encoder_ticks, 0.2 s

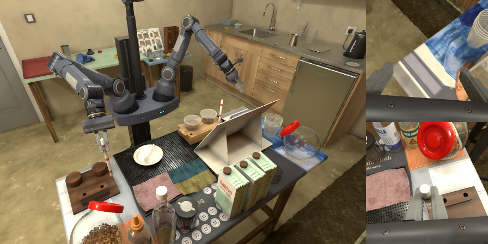R joints 57 31 64 86 110 -45 32, 611 -411 231, 67 -13 -73, -19 -98 0, 11. L joints 40 7 24 107 110 -37 70, 476 472 207, 47 47 -74, 70 -71 0, 104. Torso joints 459. Base. Camera 1276 -491 782, -68 45 -58, 55 84 0
2697,2405,2772,3024,3304,1537,2409,11,2504,2129,2326,3267,3300,1624,2843,104,459,0,0,2048

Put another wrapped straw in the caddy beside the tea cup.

2661,2384,2795,3097,3299,1543,2439,9,2504,2130,2325,3268,3297,1626,2847,104,460,0,0,2048
